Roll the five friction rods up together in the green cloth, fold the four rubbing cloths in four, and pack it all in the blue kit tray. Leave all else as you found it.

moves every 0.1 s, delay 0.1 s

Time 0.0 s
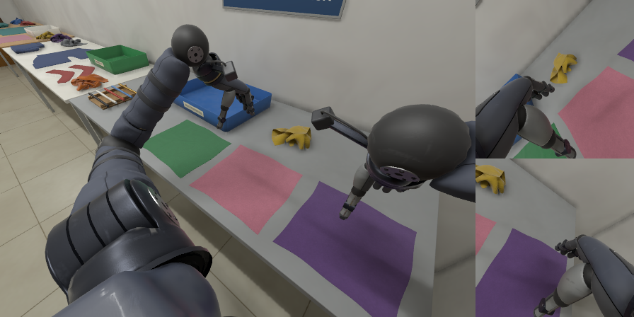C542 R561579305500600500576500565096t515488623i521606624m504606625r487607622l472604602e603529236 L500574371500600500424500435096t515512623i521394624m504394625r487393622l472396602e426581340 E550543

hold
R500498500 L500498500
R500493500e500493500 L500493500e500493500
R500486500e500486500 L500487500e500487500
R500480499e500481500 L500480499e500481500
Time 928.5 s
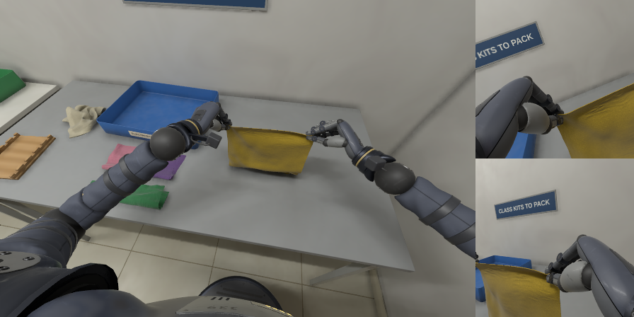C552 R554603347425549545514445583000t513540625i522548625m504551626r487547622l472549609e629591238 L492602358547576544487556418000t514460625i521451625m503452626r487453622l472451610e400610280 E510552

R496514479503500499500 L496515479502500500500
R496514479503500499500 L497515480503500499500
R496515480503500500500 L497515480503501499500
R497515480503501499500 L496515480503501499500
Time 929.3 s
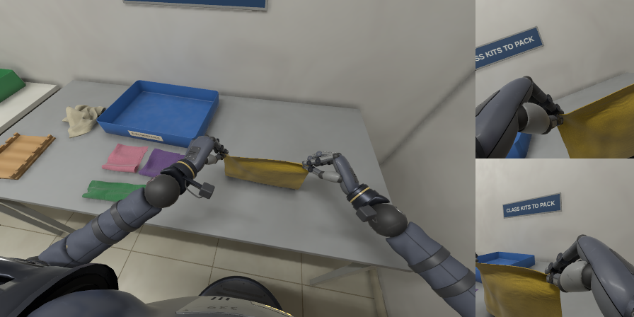C552 R551616330427547550513438577000t513540625i522548625m504551626r487547622l472549609e620606217 L489615340549571550487563423000t514460625i521451625m503452626r487453622l472451610e396616255 E510552

R496515480503500499500 L496515480503500499500
R496515480503500499500 L496516480503500499500
R496515480503501499500 L497516480503501499500
R496515480503501499500 L497515481503501498500
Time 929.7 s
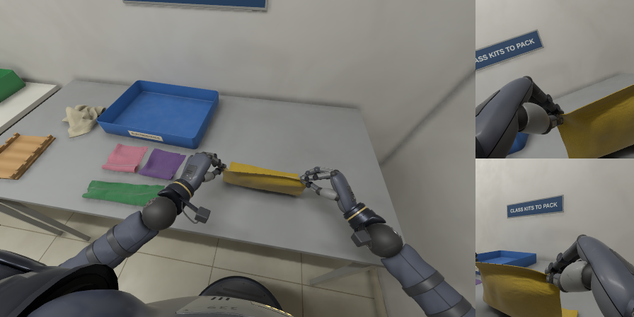C552 R550622321429546553513434574000t513540625i522548625m504551626r487547622l472549609e613610206 L488622331551568553487566426000t514460625i521452625m503452626r487453622l472451610e397618239 E510552

R496515480503500499500 L496515480503500498500e508500462
R496514480503500499500e481506476 L496515480503500499500e511499460
R496514480503500499500 L496515480503501499500e516499458
R496515480503500499500 L496515480503501498500e521499456
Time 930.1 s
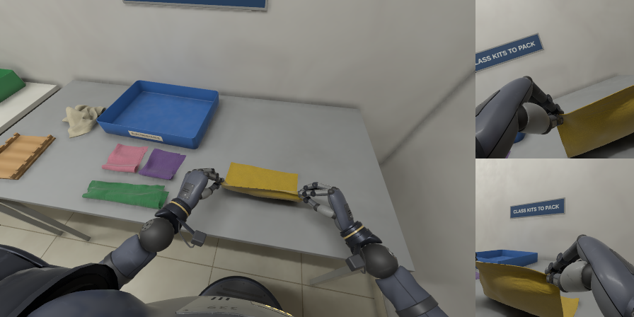C552 R548628312430544555512430571000t513540625i522548625m504551626r487547622l472549609e605613196 L486628323553565555488570430000t514461625i521452625m503452626r487453622l472451610e402618221 E510552

R497515480503501499500 L497516480504501498500
R497515480504501499500 L497516480504501498500t503478492
R497515480504500499500 L496516480503501498500
R496515480503500499500 L496515481503502498500
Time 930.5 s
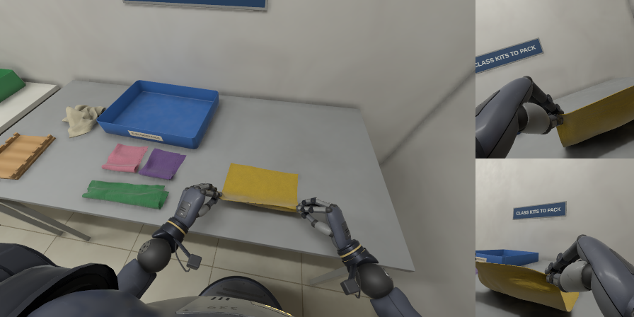C552 R547635304431542558511426567000t513540625i522547625m504551626r487547622l472549609e597613187 L485635314555560558489574433000t514461625i521452625m503452626r487453622l472451610e416616202 E510552

R496515480503501499500 L496515481503502498500
R496515480504501499500 L496515480503501498500
R496515480504500499500 L496515480504501498500e531491477
R496515480503500499500 L497515480504502499500e526492483
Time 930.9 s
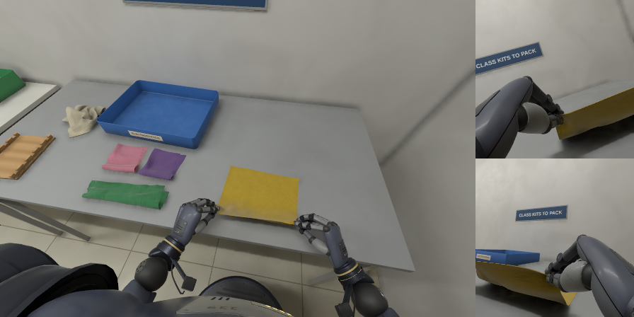C552 R545641295432540561511423562000t513540625i522547625m504551626r487547622l472549609e590613180 L483641305558555560490578438000t514461625i521452625m503452626r487453622l472451610e429612191 E510552

R497515480503500499500 L497515480503502499500e515492487
R497514481503500499500 L496515481503501498500e505493491
R497511485503500499500 L496511486503501498500e500496495
R497507490 L498507491e498498498
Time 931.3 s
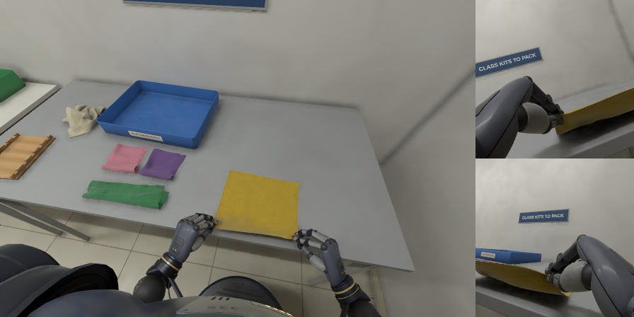C552 R544647287433538563510420559000t513540625i522547625m504551626r487547622l472549609e584612176 L482647298560551561491581442000t514461625i521452625m503452626r487453622l472451610e434610186 E510552

R499503496 L499504496
R500501499500500500500
L500500500
hold
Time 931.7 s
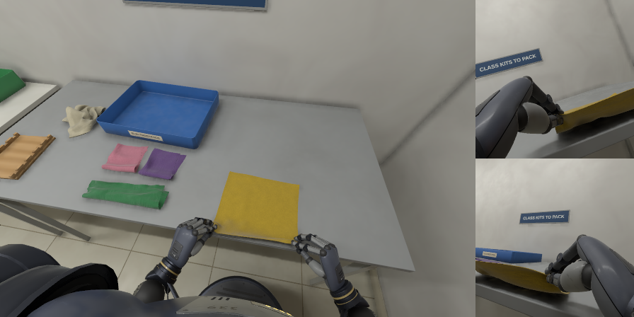C552 R543648286433538564510420559000t513540625i522547625m504551626r487547622l472549609e583612175 L481648296561551561490581442000t514461625i521452625m503452626r487453622l472451610e433609186 E510552

hold
R501496504498500500500 L501496504498501501500
R502492508495500499500 L502492509495501502500e478500507
R503489512492500499500 L503489513493501503500e466501513
R503488514490499498500 L504487515491501504500
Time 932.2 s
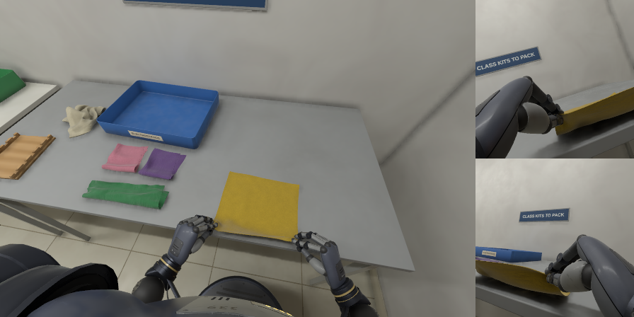C552 R544646288433542562509422563000t513540625i522547625m504551626r487547622l472549609e587611176 L482646299560555558488578438000t514461625i521452625m503452626r487453622l472451610e424610189 E510552

R503488516489499498500 L504486516490501504500
R504488516489499498500 L504487516490501504500
R504489516489500499500 L504489516490501504500
R503491516489500498500 L503490516490501505500
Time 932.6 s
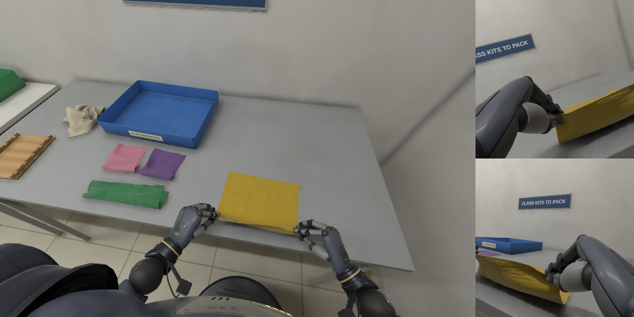C552 R545641294434553553506433574000t513540625i522548625m504551626r487547622l472549609e601607182 L484641305558566548483567428000t514460625i521451625m503452626r487453622l472451610e405611204 E510552

R503492515489499498500 L503491515490502505500
R503492514489499498500 L503492515490502505500
R503492514489499498500 L503493515489501505500
R503492513489499499500 L504494515489501505500
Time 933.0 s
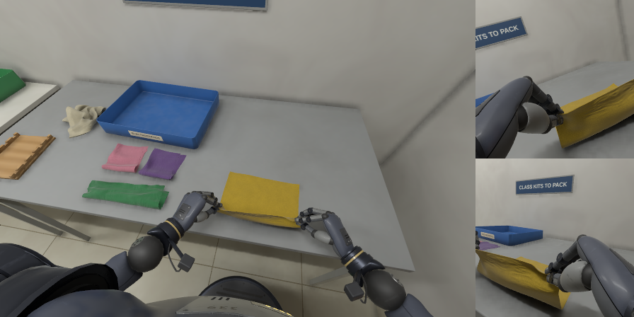C552 R546638300435563542504447585000t513540625i522548625m504551626r487547622l472549609e616601194 L485637311554577536477554419000t514460625i521451625m503452626r487453622l472451610e389609229 E510552

R504493513489500499500 L504494515490501505500
R503495514489500498500 L503495515490501504500
R503496514489499498500 L503496514490501504500
R504497514489499498500 L503497515490502505500
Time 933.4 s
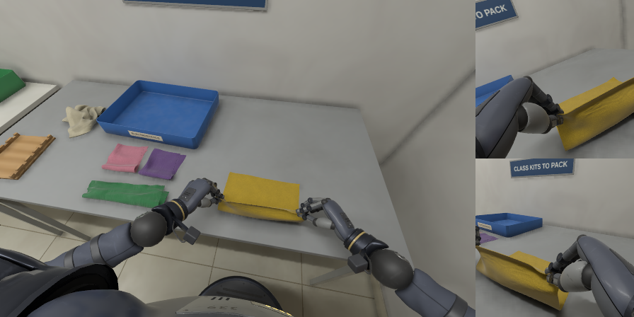C552 R547636306436570531502462592000t513540625i522548625m504551626r487547622l472549609e628593210 L487635317549584522473539412000t514460625i521451625m503452626r487453622l472451610e385607249 E510552

R504499514489499498500 L504499515489502505500
R504500514489499498500 L504500515489501505500
R504501515489499498500 L504501515490501504500
R503502515489499498500 L504502515490502504500
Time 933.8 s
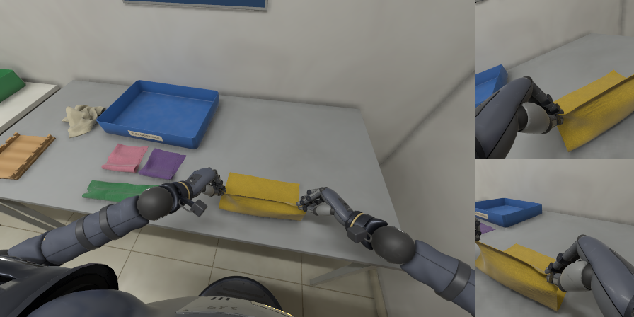C552 R549636311437576517500478597000t513541625i522548625m504551626r487547622l472549609e633584225 L488635323543590507469522408000t514460625i521451625m503452626r487453622l472451610e387606264 E510552

R503503514489499498500 L504504515490502504500
R503503514489500498500 L503504515490501505500
R503504515489500498500 L503505516490501505500
R503506515489499498500e499492527 L504506516490501504500
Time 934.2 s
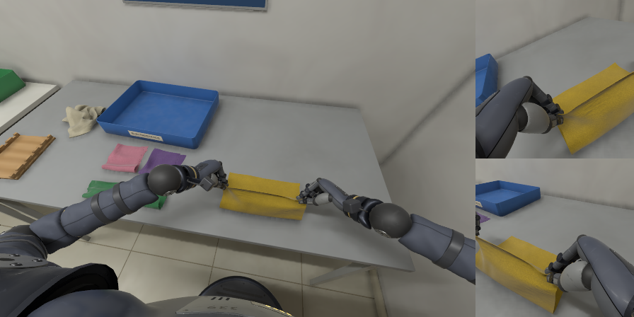C552 R550638317440580504499494600000t513541625i522548625m504551626r487547622l472549609e634581236 L489637329537593492466506406000t514460625i521451625m503452626r487453622l472451610e392606275 E510552

R503506516489499498500e498493527 L504507516490501504500
R504506517489499498500e496497524 L504507517490502505500
R504508517489499499500 L504508518490502505500
R504509517489499499500 L505508518490501504500
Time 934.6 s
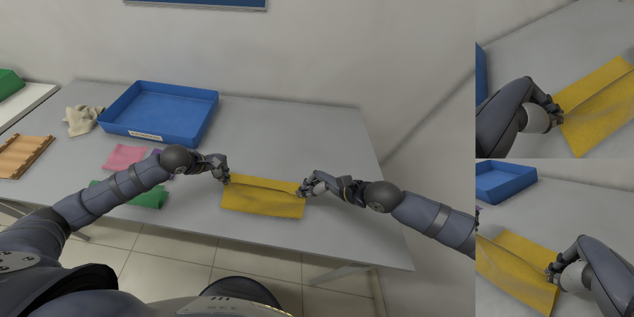C552 R552641324442581489497511599000t513541625i522548625m504551626r487547622l472549609e632580247 L491640336530593477464489407000t514460625i521450625m503452627r487453622l472451610e399606285 E510552

R504510516489499498500 L505510517491501504500
R503511516490500498500 L504512517491501504500
R503512516491500498500 L504512517492501504500
R503512516492499498500 L504512516493501504500
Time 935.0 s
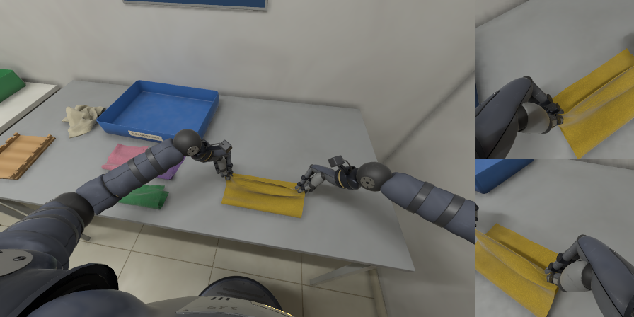C552 R553646330443579476497526596000t513541625i522548625m504551626r487547622l472549609e628582257 L493645343524590463464474411000t514460625i521450625m503452627r487453622l472451610e408606293 E510552

R503512515493499499500 L504513516494501503500
R503512514494500499500 L503513515495501502500
R503509511496500499500 L502510511496500502500
R502506506 L501506507
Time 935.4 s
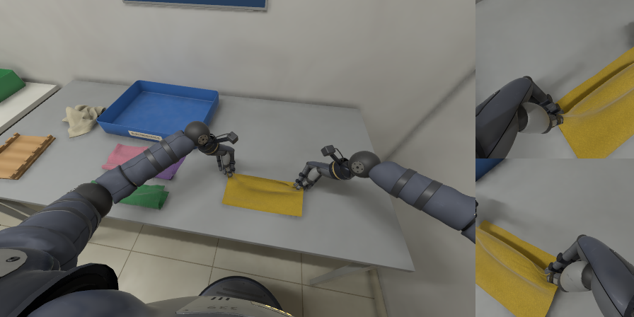C552 R554651336445577468496536593000t513541625i522548625m504551626r487547622l472549609e623584263 L494651349520587455463464414000t514460625i521450625m503452627r487453622l472451610e415606298 E510552

R501503502 L501503503
L500501500500500500500
hold
hold
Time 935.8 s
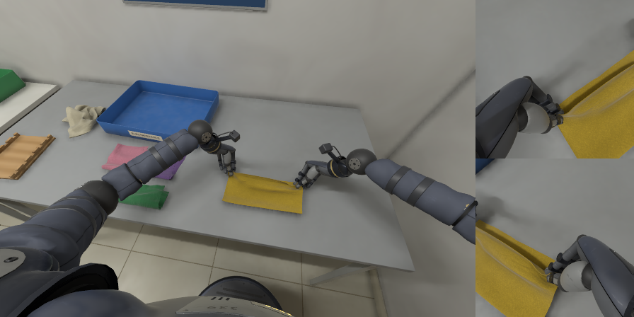C552 R555652338445577467496537593000t513541625i522548625m504552626r487547622l472549609e623585264 L495652351520587454464463414000t514460625i521450625m503452627r487453622l472451610e416606298 E510552

hold
R499500501503499497500 L500500501503500498500t503479492
R498499501507498494500t503516494i498494497m500495497r500502500l500502500 L500500501507500497500t502484494i500508497m501504497r500499500l500499500e491500495
R498499501509497493500t502503498i499505500m500503498r500508500l500508500 L500500500508501496500t501497498i500495501m501494499r500492500l500493500
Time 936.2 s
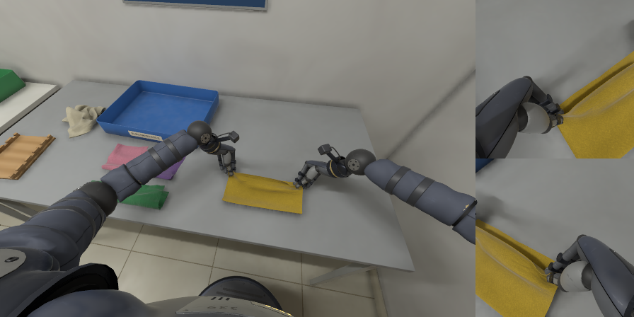C552 R554652338449581470496532595000t513541625i522549625m504552626r487547622l472549609e623584264 L495652351522588458463468413000t514460625i521450625m503452627r487453622l472451610e414606297 E510552

R498500501509497493500t502500499i499504500m500502499r500507500l500506500 L500500499508501496500t501499499i500497500m501496499r500494500l500494500
R498501502509497493500t503491499i499509499m500509499r500512500l500511500 L500501500508500496500t501508499i499487500m501488499r501491500l500488500
R499501501508497493500t503497500i500510500m500503500r500503500l500503500 L500501502508500496500t502502499i500492500m501496499r500497500l500497500
R500501501509497494500t503490500i500514497m500508500r500509500l500508500 L500502501508500496500t501509499i500487498m500491500r500491500l501494499
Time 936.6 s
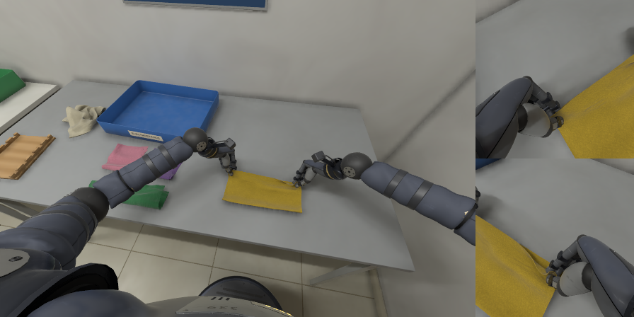C552 R554652339459589479495520598006t515535624i521555625m504559625r487558622l472560609e623584263 L495652352527591469461481410007t515464624i521442626m504442625r488443622l472440610e410608293 E510552

R500502501510498495500t500496500i500508500m500503500r500504500l501504500 L500502501508500496500t500503500i500496499m500497500r500495500l500496500
R500503500510500498500t500495500i500505501m500505500r501506500l501506500 L499502501509499495500t500505500i500496500m500495500r500494500l500493500
R502504500511501500500t499498500l500504500 L498503501510499495500m500497500r500496500l500495500
R503505500511501500500r500502500 L497505501510498496500
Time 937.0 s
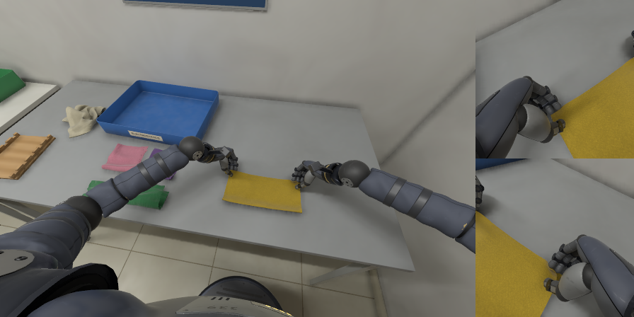C552 R555654340463593493494505600019t515530624i521564625m504564625r488564622l473566609e624586259 L495654353533593482461496408018t515470624i521436625m504437625r487436622l472434609e407610288 E510552

R503504501511501501500m500501500r500501500 L498504502510498496500t500502500i500499500m500498500
R502503503510501501500t500499500 L499503504510499496500l500499500
R502502505509501500500 L500502505508499496500
R501501507506501500500e498505497 L500501506505499497500
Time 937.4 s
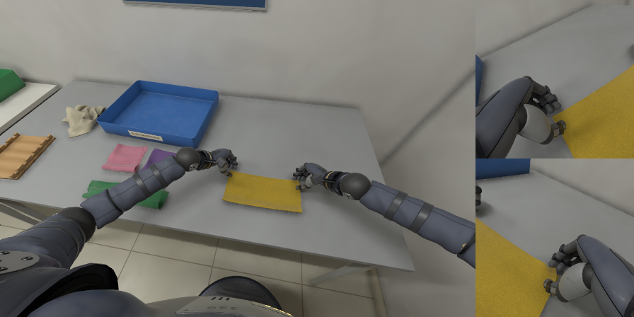C552 R556655342463592508495490599020t515529624i521565625m504565625r488565622l472567609e624591254 L494655355538592495463511408021t515471624i521435625m504435625r487435622l473433609e405612283 E510552

R501500507504501500500i500501500m500501500r500501500e499501501 L501500507504500498500
R502500508503500500500e498502502 L501500508
R502501508502500500500e498502502 L501501508502500500500
R501500508502500500500 L502500508502500499500
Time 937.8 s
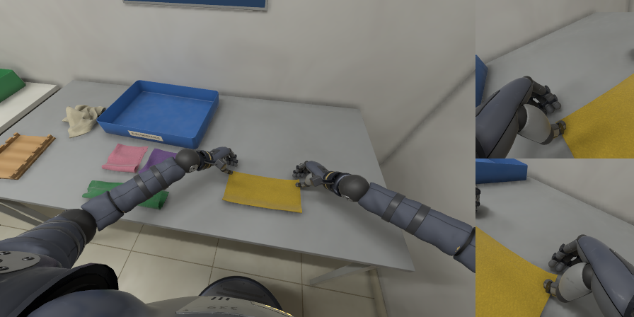C552 R557656345462592512496485599021t515529624i521565625m504565625r488566622l472567609e624591255 L495655358540592499463515408021t515471624i521435625m504435625r487435622l473433609e406612283 E510552

R501499507502500500500 L502500507502500499500
hold
hold
L500499500
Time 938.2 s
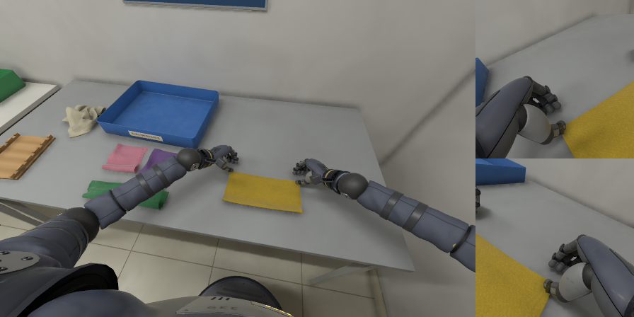C552 R557655347462592514496483599022t515529624i521565625m504565625r488566622l472567609e623592255 L495655360541591501463517409021t515471624i521435625m504435625r487435622l473433609e407613284 E510552

hold
R500500500
hold
R501497501 L499497501
R504491503501500501500 L497492503
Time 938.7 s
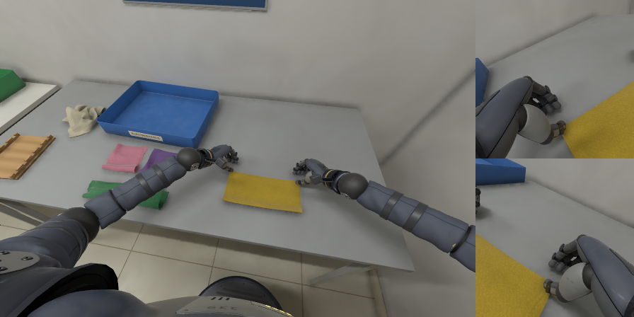C552 R557655347462592514496483599022t515529624i521565625m504565625r488566622l472567609e623591256 L495655361541591501463517409021t515471624i521435625m504435625r487435622l473433609e407612284 E510552

R506485503501498500500t500497500i500502500m500503500r500503500l500503500 L494485504501500500500t500502500i500498500m500499500r500498500l500498500
R504481502500494497500 L490480503503501501500
R501479501500491495500t500494500i500506500m500506500r500506500l500506500 L485478501504503503500t500503500i500497500m500497500r500497500l500497500
R499480499500490494500m500504500r500504500 L483477498505504504500
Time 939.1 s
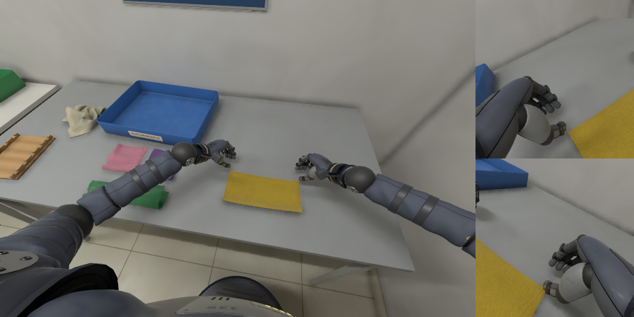C552 R559647348465593512488483598028t515525624i521568625m504569625r488570622l472571610e626584258 L491647362539592504461520410025t515473624i521433625m504433625r487433622l473430609e402609285 E510552

R497482497499489494500t500493500i500507500m500506500r500506500l500507500 L483478494506504503500t500503500i500497500m500497500r500497500l500497500
R496484495499489494500 L483481491506504503500
R495487493500489494500t500494500i500506500m500506500r500506500l500506500 L483484488505504503500t500503500i500497500m500497500r500497500l500497500
R493489491500489494500 L482485486505504503500
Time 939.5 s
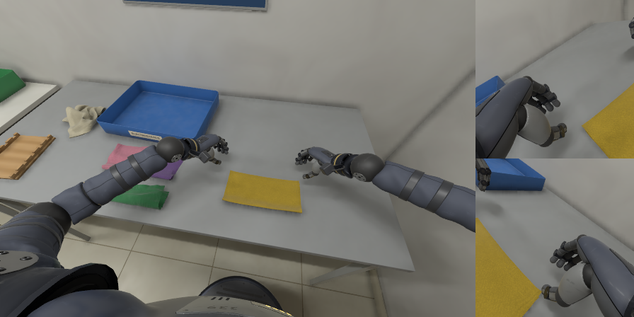C552 R557641346472596506471485594042t515518624i521576625m504576625r488576622l472578610e628576261 L483638359534593510455525414031t515476624i521430625m504430625r487429622l473427609e393602282 E510552

R492491490499490494500t500494500i500505500m500505500r500505500l501505500 L481488483505504503500t500503500i500497500m500497500r500497500l500497500
R490492488499491495500 L481491481505503503500
R489495486500492495500t500495500i500505500m500505500r500505500l500505500e501491503 L482493480504503503500t500503500i500498500m500498500r500498500l500498500
R489496485500492496500i500503500e500493503 L483495479504503503500
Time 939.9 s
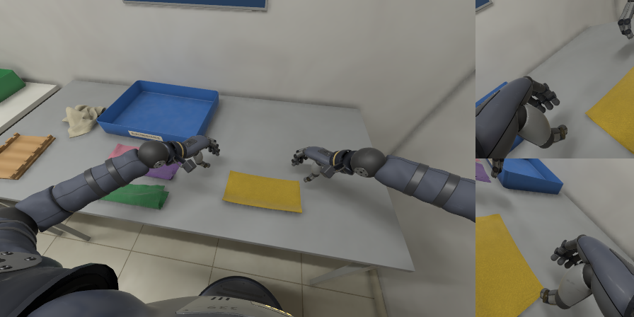C552 R554638341480598503457489589054t515512624i521581626m504581625r488582622l473584610e628572263 L475634351530594515449529419037t515479624i521427625m504427625r487426622l472424609e384596275 E510552

R490498487499493497500t500497500i500503500m500503500r500503500 L486497481503503502500i500499500m500499500r500499500l500499500
R492499491499496497500 L491499486502502501500m500499500
R495500495500498498500 L495500493
R498500498 L498500497
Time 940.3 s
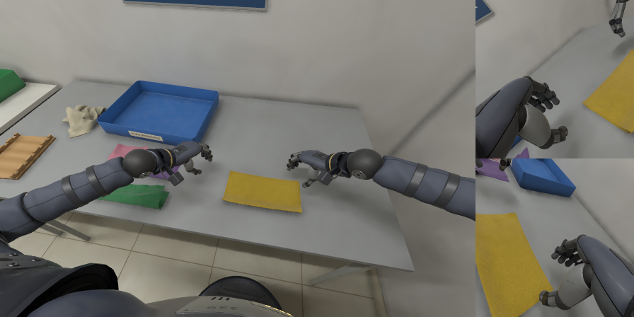C552 R550637337484599501450491586059t514510624i521584626m504584625r488584622l472586610e628571263 L471633345529594518446531422040t515481624i521426625m504426625r487426622l472424609e379591270 E510552

hold
hold
R498500500500497500500t501499500i500501500m500502500r500502500l500502500
R494500500500494499500t501497500i500503500m500504500r500504500l501502500
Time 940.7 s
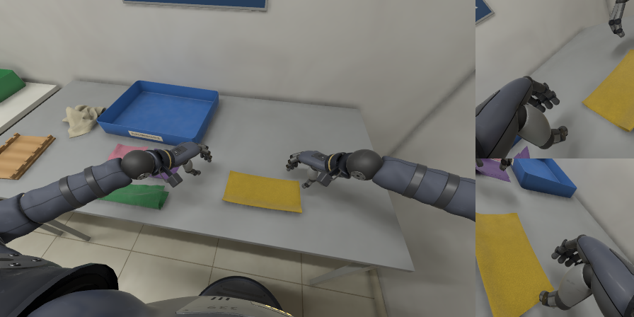C552 R550637336484599501448491585060t515509624i521584626m504585625r488585622l472587610e628571264 L470633344529594517446531421040t515481624i521426625m504426625r487425622l472424609e378590270 E510552

R491501500501492499500m500503500l500503499
R489502499501490498500t500496500i500503500m500503500r500503500l500503499
R488502499501490498500i500503500m500502500r500502500
R488503499500490498500t500496500i500504500m500503500r500503500l500505498
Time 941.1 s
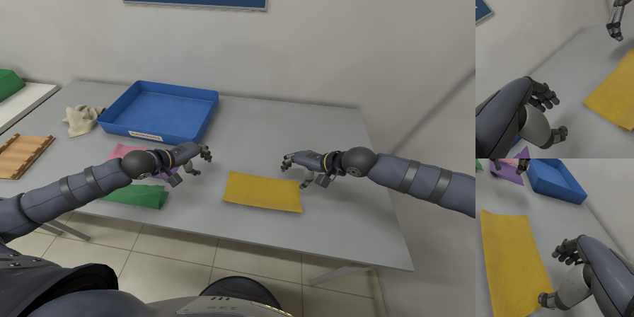C552 R546638336486599500437491577068t515505624i521588626m504589625r488589622l472590609e626570267 L470633344529594517446531421040t515481624i521426625m504426625r487425622l472424609e378590270 E510552

R489504499500489498500m500503500r500503500
R489505499501489499500t500496500i500503500m500504500r500504500l500504499
R489506499501490499500i500503500
R489507499501490498500t500496500i500504500m500504500r500503500l499505498
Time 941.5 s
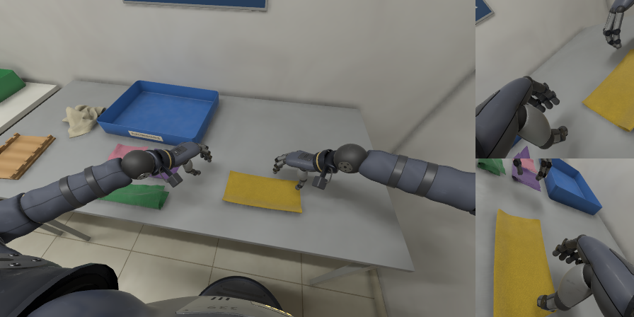C552 R541640336489599499425492566076t515501624i521593626m504593625r487593622l473594608e623570272 L471633344529594517446531421040t515481624i521426625m504426625r487425622l472424609e378590270 E510552

R488507499501490498500t500497500r500503500
R488507499501490498500t500496500i500503500m500504500r500504500l500503499
R488507498500489498500t500497500i500503500l500502499
R489508499500489498500t500496500i500504500m500504500r500504500l500503499
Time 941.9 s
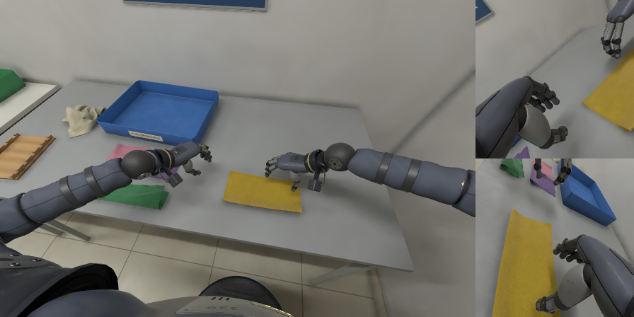C552 R536643335492600498416494553085t515496624i521597626m504597625r487598622l472597606e619572276 L471633344529594517446531421040t515481624i521426625m504426625r487425622l472424609e378590270 E510552

R488508499501490498500e490502511
R488508499501490498500t500497500i500503500m500503500r500503499l500503498e490502511
R489509499501490499500l500502499e489505510
R489510499501490499500t500498500i500502500m500503500r500503500l500503499
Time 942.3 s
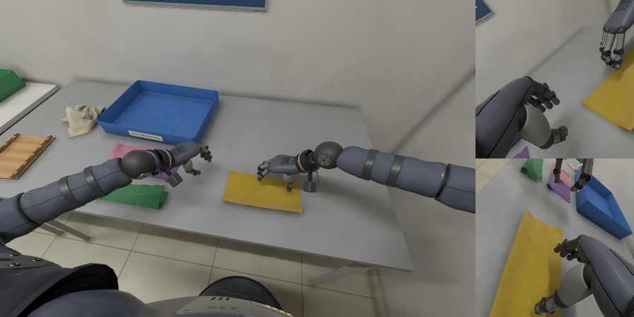C552 R531647335495600498408496539093t515492624i521602626m504601625r487601621l472600604e614573281 L471633344529594517446531421040t515481624i521426625m504426625r487425622l472424609e378590270 E510552

R488512499501489499500
R488514498501489499500t500498499i500502499m500503500r500502500l500501499
R488515498501490499500
R489515499501491498500r500501500
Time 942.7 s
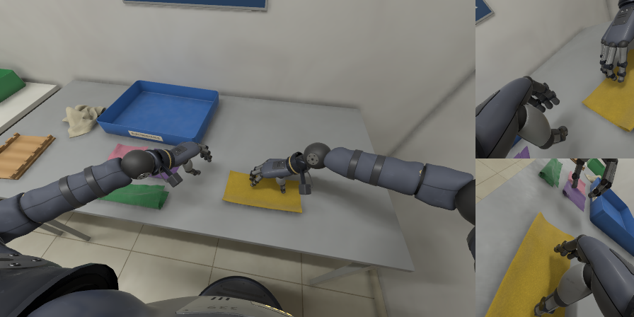C552 R526653334497600499403497524096t515491624i521601626m504604625r487604622l472600605e609578284 L470633344529594517446531421040t515481624i521426625m504426625r487425622l472424609e378590270 E510552

R492512499501493499500t500499500
R495508499501495500500i500504499
R498504499
hold
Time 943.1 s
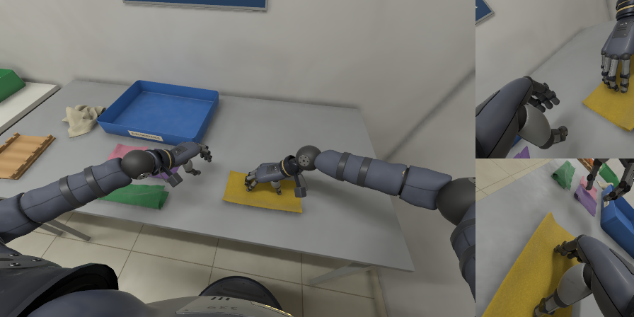C552 R523657334498600500401498516096t515490624i521603625m504604625r487605622l472599605e606581286 L471633344529594517446531421040t515481624i521426625m504426625r487425622l472424609e378590270 E510552

hold
R500500500
hold
R500501500
R500501500
R500501500
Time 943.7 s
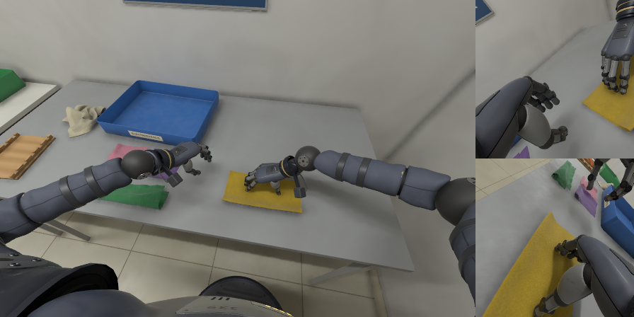C552 R523657334498600500401498516096t515490624i521604625m504604625r487605622l472599605e606581286 L471633344529594517446531421040t515481624i521426625m504426625r487425622l472424609e378590270 E510552

R500501500
R500501499500502500500
R499501498500506500500
R498501496500510500500
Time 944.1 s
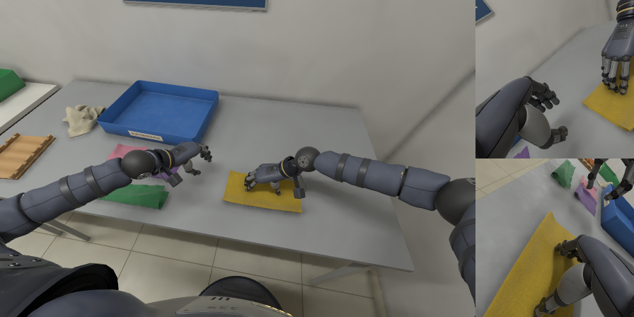C552 R523657333498600500402498521096t514489623i521604625m504604625r487605622l472599605e606581285 L471633344529594517446531421040t515481624i521426625m504426625r487425622l472424609e378590270 E510552

R498501495500511500500t501500500
R498502495500512500500
R498502495500512500500
R498502494500513500500
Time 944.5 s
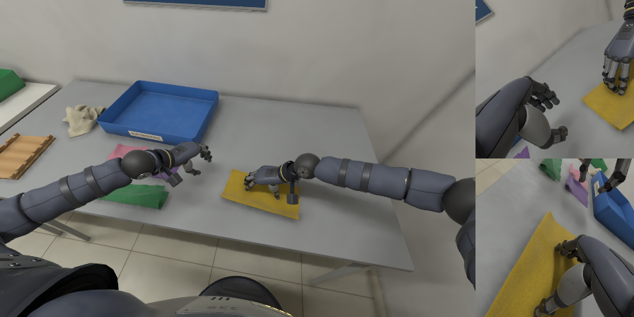C552 R522658332498600501407498537096t514489623i521604625m504604625r487605622l472599605e608579285 L471633344529594517446531421040t515481624i521426625m504426625r487425622l472424609e378590270 E510552

R498502494500514500500t502501501
R498502493500515500500
R498503493500515500500t502502501
R498503493500515500500t502502501
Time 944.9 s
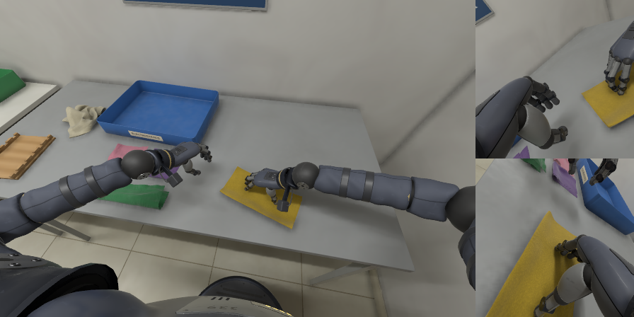C552 R521658329498600501417498556096t514489623i521604625m504605625r487605622l472599605e609584281 L471633344529594517446531421040t515481624i521426625m504426625r487425622l472424609e378590270 E510552

R498503493500516500500
R497503494500516500500t503502501m501500501
R497503494500516500500
R497503493500517500500
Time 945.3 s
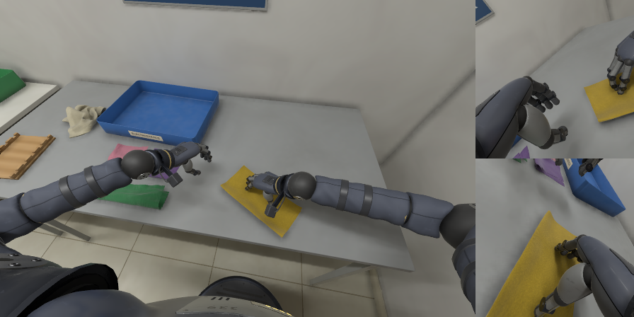C552 R520658327499600502432498574096t514489623i521604625m505606626r487605622l472599605e609592276 L471633344529594517446531421040t515481624i521426625m504426625r487425622l472424609e378590270 E510552

R498503492500517500500t503502501m500499500
R498504492500517500500m499498500
R498504493500517500500
R497503493500516500500
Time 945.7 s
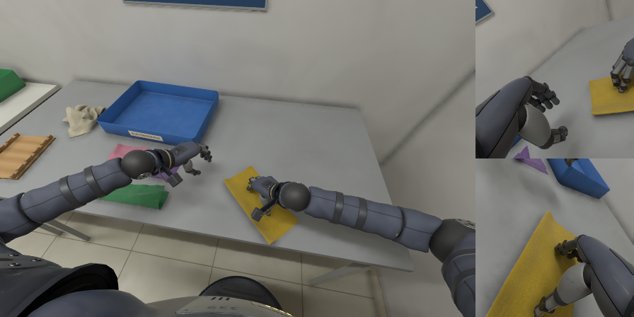C552 R518657324499600502453498588096t515490624i521604625m504605625r487605622l472599605e606600272 L471633344529594517446531421040t515481624i521426625m504426625r487425622l472424609e378590270 E510552

R497503493500516500500
R497503493500516500500
R498503493500516499500
R498503493500516499500
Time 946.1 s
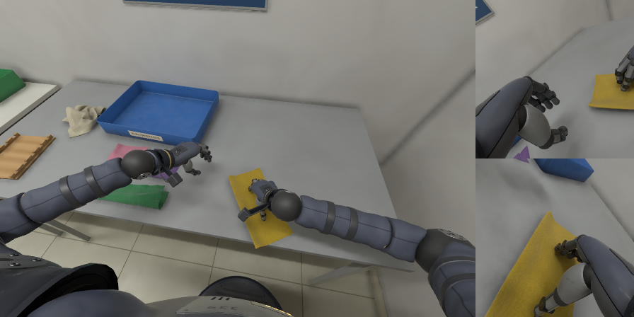C552 R517657321499600502474498597096t515490624i521604625m504605625r487605622l472599605e601606270 L471633344529594517446531421040t515481624i521426625m504426625r487425622l472424609e378590270 E510552

R497503493500515500500
R497503493500514500500m500498500
R498503494500514500500t503501501
R498503494500513499500t503500500
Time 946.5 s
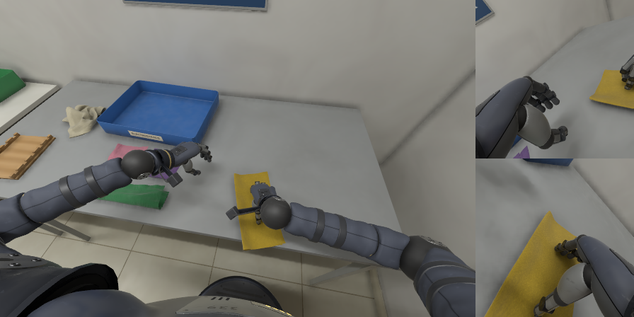C552 R516657319499600502496498600096t515490624i521604625m504604625r487605622l472600605e595612268 L471633344529594517446531421040t515481624i521426625m504426625r487425622l472424609e378590270 E510552

R498503494500512499500
R498503495500512500500m499500500
R498503495500511500500
R499503496500508499500t501501501
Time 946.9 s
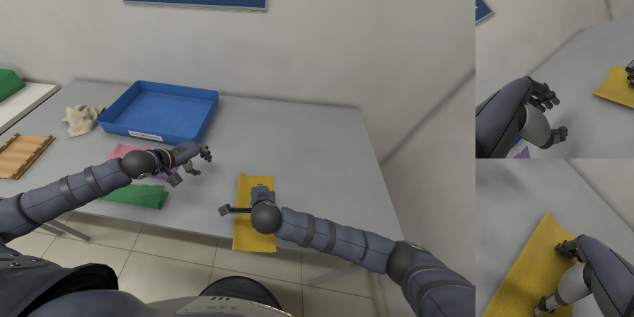C552 R515658317499600502513498599096t516489623i521604625m504604625r487605622l472600605e590616266 L471633344529594517446531421040t515481624i521426625m504426625r487425622l472424609e378590270 E510552

hold
Rt501501501
Rm501500500
Rt501501501
